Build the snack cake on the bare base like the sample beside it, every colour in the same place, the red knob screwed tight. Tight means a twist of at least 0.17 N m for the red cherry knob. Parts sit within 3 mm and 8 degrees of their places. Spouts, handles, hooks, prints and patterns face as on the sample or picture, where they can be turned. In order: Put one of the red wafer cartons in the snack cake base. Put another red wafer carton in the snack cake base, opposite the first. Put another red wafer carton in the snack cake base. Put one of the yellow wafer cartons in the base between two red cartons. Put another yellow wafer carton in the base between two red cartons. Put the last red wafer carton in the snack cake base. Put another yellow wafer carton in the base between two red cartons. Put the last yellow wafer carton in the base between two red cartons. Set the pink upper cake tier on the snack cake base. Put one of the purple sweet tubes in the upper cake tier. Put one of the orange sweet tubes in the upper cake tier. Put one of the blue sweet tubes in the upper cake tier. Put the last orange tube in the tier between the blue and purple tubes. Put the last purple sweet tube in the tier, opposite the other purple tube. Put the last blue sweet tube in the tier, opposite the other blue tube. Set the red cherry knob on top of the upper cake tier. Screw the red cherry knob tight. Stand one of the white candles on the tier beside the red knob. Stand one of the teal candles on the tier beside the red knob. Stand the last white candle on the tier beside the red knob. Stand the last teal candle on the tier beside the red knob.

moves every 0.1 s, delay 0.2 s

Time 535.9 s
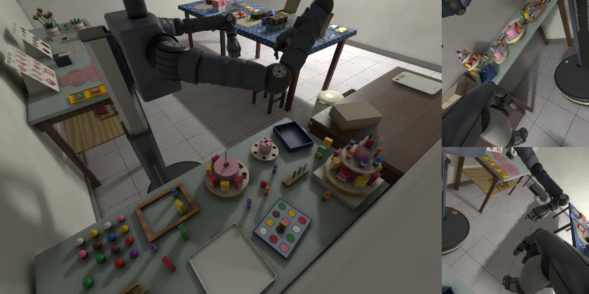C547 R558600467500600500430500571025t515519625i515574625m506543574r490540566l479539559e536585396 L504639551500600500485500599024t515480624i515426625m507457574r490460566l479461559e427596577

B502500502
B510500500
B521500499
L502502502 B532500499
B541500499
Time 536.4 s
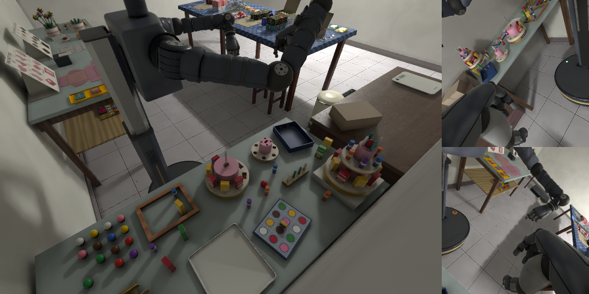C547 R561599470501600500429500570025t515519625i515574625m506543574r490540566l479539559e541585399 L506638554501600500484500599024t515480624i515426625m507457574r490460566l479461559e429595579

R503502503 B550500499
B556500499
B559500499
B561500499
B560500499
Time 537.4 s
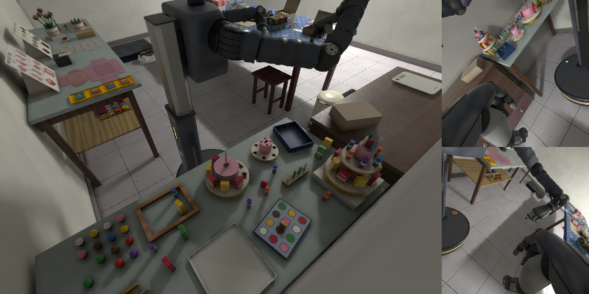C547 R611600502500600500429500571025t515519625i515574625m506543574r490540566l479539559e589585431 L557639586500600500485500599024t515480624i515426625m507457574r490460566l479461559e479596611

B515500500
B505500499
B500500496
B499500490
B500500483
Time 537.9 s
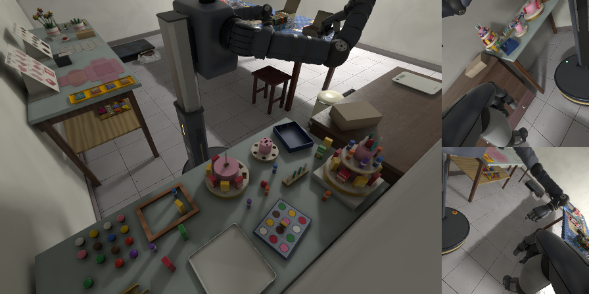C547 R617600506500600500430500571025t515519625i515574625m506543574r490540566l479539559e596585434 L563639590500600500485500599024t515480624i515426625m507457574r490460566l479461559e486596615

B500500477
R502501499 L502501500 B500500471
B500500466
L499499498 B500500461
B500500455
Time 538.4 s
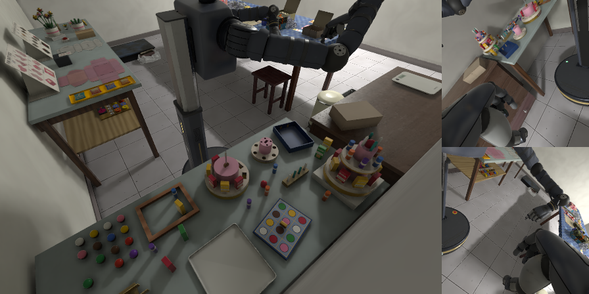C547 R619600491500600500437500578025t515519625i515574625m506543574r490540566l479539559e590585422 L573639580500600500495500600024t515480624i515426625m507457574r490460566l479461559e498596613

B500500450
R501500499 L501500499 B500500446
B500500441
B500500437
B500500433
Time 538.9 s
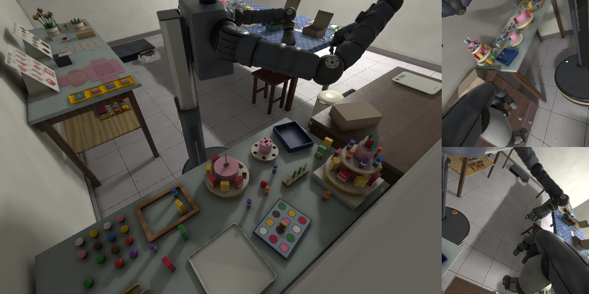C547 R617600461500600500454500589025t515519625i515574625m506543574r490540566l479539559e575585399 L590639558500600500515500599024t515480624i515426625m507457574r490460566l479461559e523596605

B500500430
B500500427
B500500424
R499500499 B500500421
B500500420
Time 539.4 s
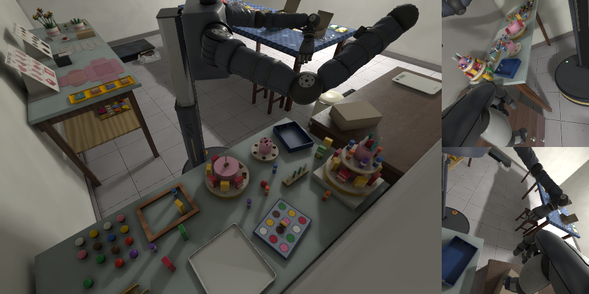C547 R605599422500600500480500598025t515519625i515574625m506543574r490540566l479539559e547585374 L605639522500600500541500591024t515480624i515426625m507457574r490460566l479461559e553596586

B500500419
L500500500 B500500417
L500500500 B500500416
B500500416
B500500417
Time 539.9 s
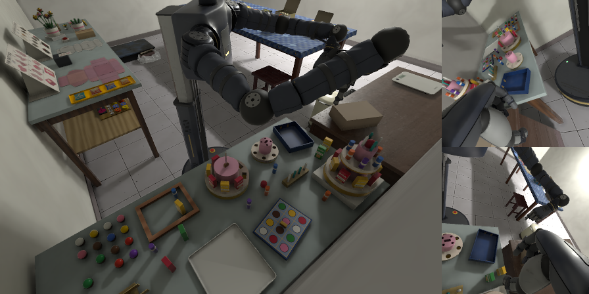C547 R578600383500600500511500599025t515519625i515574625m506543574r490540566l479539559e508585355 L610639477500600500568500574024t515480624i515426625m507457574r490460566l479461559e581596554

B500500418
B500500419
B500500420
B500500422
B500500425
